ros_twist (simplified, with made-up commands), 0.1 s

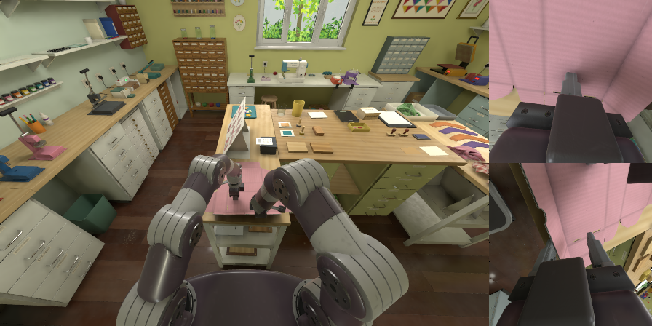R 435 -72 63, 43 -5 -90, 90 0 43, 61. L 527 49 15, 0 0 -100, -100 2 0, 0. Base. Camera 20 -1 769, 72 0 -70, 0 -100 0

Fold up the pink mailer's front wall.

right_twist: {linear: {x: 0.083, y: 0.002, z: -0.009}, angular: {x: -0.04, y: 0.33, z: -0.01}}
right_gripper: {position: 0.060}
left_twist: {linear: {x: 0.004, y: 0.002, z: -0.002}, angular: {x: 0.00, y: 0.00, z: 0.00}}
left_gripper: {position: 0.000}
cmd_vel: {linear: {x: 0.000, y: 0.000}, angular: {z: 0.00}}
